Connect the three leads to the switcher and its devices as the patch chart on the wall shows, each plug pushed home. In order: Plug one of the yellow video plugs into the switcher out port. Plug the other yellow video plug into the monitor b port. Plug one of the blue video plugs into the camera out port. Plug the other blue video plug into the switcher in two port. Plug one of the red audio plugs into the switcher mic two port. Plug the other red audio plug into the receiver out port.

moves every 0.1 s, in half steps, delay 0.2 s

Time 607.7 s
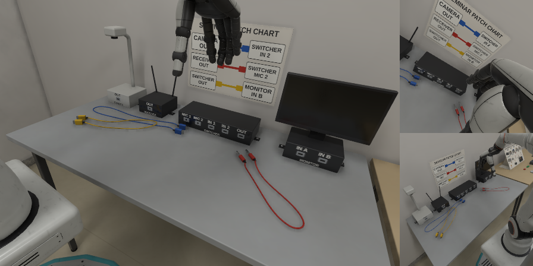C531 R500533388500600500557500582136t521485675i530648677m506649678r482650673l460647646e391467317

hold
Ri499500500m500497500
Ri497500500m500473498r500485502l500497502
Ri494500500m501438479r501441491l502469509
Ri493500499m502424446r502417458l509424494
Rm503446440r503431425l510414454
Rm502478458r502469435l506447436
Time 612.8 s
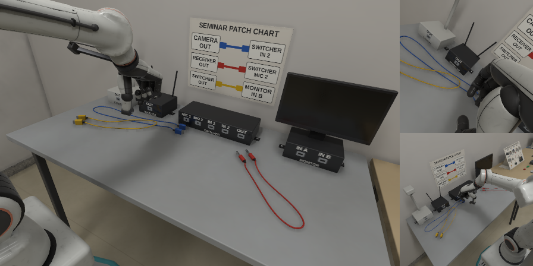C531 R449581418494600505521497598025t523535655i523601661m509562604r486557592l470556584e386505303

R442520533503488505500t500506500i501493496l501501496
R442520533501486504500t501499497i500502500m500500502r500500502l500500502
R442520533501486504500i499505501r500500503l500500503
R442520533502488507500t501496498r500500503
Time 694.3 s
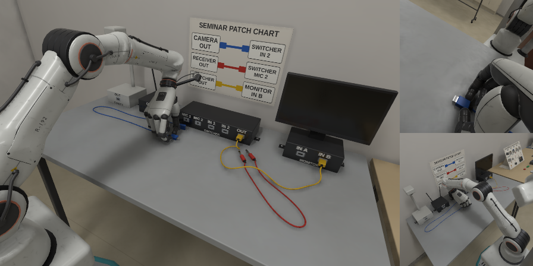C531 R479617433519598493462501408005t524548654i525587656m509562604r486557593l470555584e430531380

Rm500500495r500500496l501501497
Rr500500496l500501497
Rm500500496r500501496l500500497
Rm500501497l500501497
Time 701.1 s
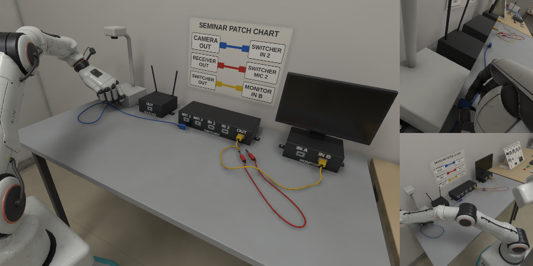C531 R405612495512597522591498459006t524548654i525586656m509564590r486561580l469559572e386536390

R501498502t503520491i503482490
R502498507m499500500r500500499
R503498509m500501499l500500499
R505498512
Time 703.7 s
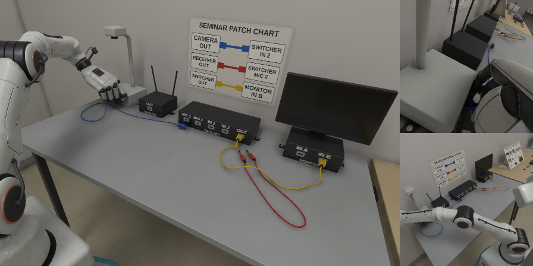C531 R405612499512597522591498458004t523550654i526586656m509564589r486561579l468559572e385542394

R502500507
R502500509
hold
R503502509
hold
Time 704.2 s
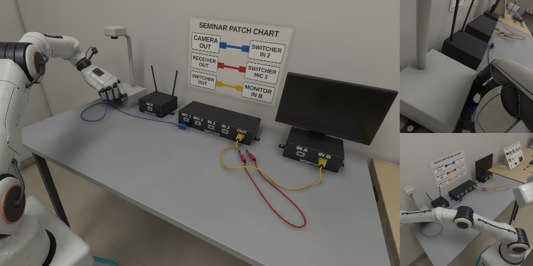C531 R405612500512597522590498457004t523550654i526586656m509564589r486561579l468559572e385543394

hold
R496500499t503517492i503482492
R491498487t503514493i503485493m500500499
R485494466498500501500t502512494i502487494
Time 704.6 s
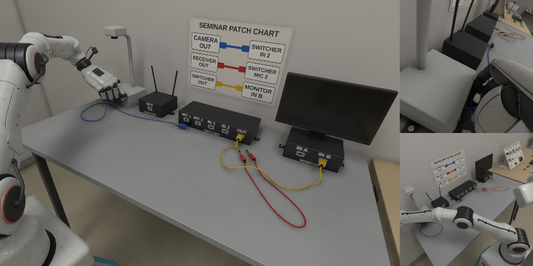C531 R405612500512597522591498458004t524550654i526586656m509564589r486561579l468559572e385542394

R481492446t502510496i502489496r500501499
R476490441497504503500t502509496i501490496
R477492439497504503500
R478494441497504503500t502509496i501491496
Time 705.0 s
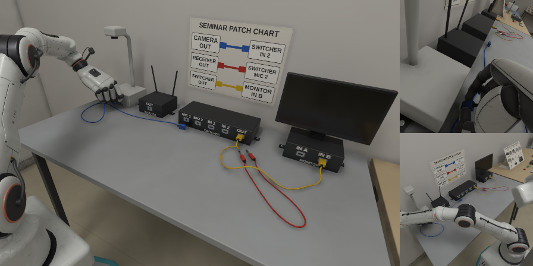C531 R401611491511597521590499457004t524549655i526586657m509564588r486561579l468559572e384534387

R479494444497504503500t501508496
R487494465495504503500
Ri501492496
Rt501508497
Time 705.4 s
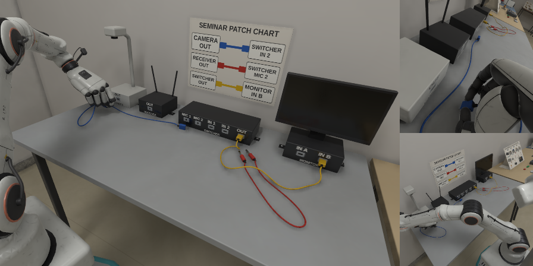C531 R397610480510598520589500455005t524549654i525586657m509564588r486562579l468559572e384527380

Rt501507497i501493497
R501498498498500501500t501503499i501497499
R499502496487502509500m500499502r500499501l501500501
R498506491475504513500m500499503r500499502l501499502
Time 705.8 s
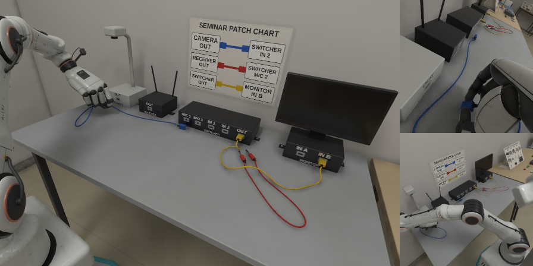C531 R397611480510598518589500454005t524549654i525586656m509564588r486562579l468559572e384527381

R498512493470502516500m500499504r500499503l501499503
R499514496472500517500i500496498m500500502
R500514494483500509500t500505498i500495498m499500500r499500500l501501500
R497512491t501506498m500501498r499501498
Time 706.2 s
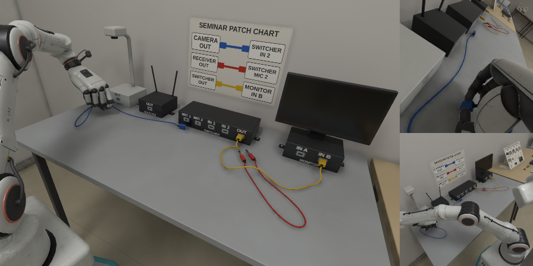C531 R396613478500600501588500453005t524548655i526586657m509563592r486560582l469558574e386536390

R495510488507500496500t501506498i501494498l500501498
R495512488517500491500t501507498m500500498r500501498
R495508488522500488500t501506498
R495506488524500488500t501505498i501495498m500500499
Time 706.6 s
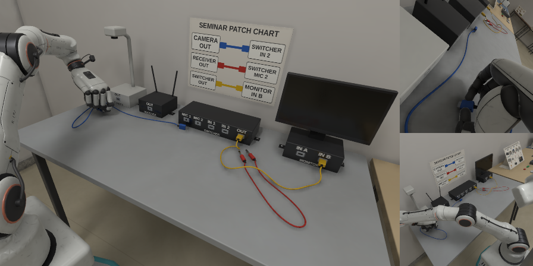C531 R395615477500600499588500453005t524549654i525586657m509564590r485561581l469559573e385534387

R497506491522500490500i501496498
R496506493517500491500t500504499m500500501r500499500l501500501
Rt500503499i500497499m500499502r500499502l501499502
R501500498502500499500m500499504r500499503
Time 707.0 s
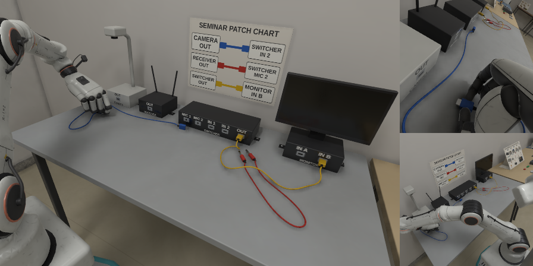C531 R394617476508598516588500453005t524549654i525586656m509564589r485561580l468559573e383527380

Rr500499502l501499502
Rt501504499i501496499m500500501
Rt501505498i501495498m500501498r500500499l501501499
Rm500501497r500501497
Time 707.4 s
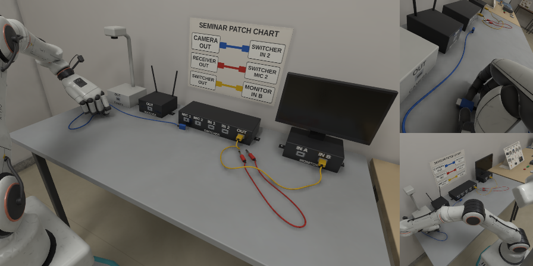C531 R394617476510598519588500453005t524548654i525586656m509563593r486560583l469558575e383526380

Rt501506498i501494498l500501498
Rt500506498m500500498
hold
Rr500501499
Rt500505498
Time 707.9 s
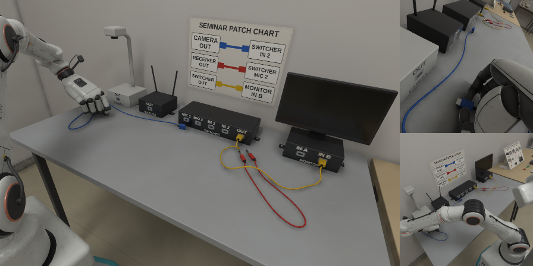C531 R394617476510598519588500453005t524549654i525586656m509564589r486561580l469559573e383526380

Rt500502499i500498499r500500499
Rt500499500i500501500r500499500
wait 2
R498500493t500501500i500499500
R495500488
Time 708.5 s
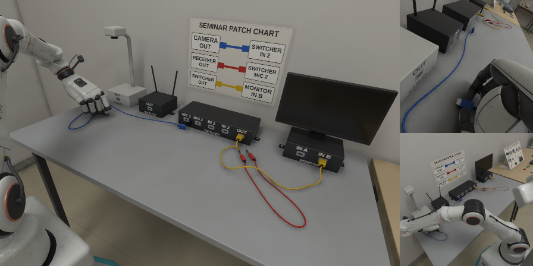C531 R394617476510598519588500453007t524548654i525587656m509564589r486560580l469559573e383526380

hold
R498500493
Ri500498500
hold
